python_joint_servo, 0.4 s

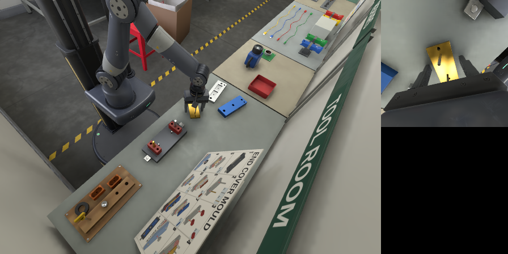R joints -23 29 95 0 57 66, 439 164 12, 0 0 -100, -68 -73 0, 72. Torso joints 356. Base. Camera 711 -314 721, -26 46 -85, 78 62 9
arm.servo_j([-0.408, 0.499, 1.653, 0.000, 0.989, 1.159])
arm.gripper.move(0.072)
torso.move(0.356)
base.move(0.000, 0.000, 0.000)

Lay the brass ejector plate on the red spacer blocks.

arm.servo_j([-0.409, 0.500, 1.650, -0.001, 0.993, 1.160])
arm.gripper.move(0.040)
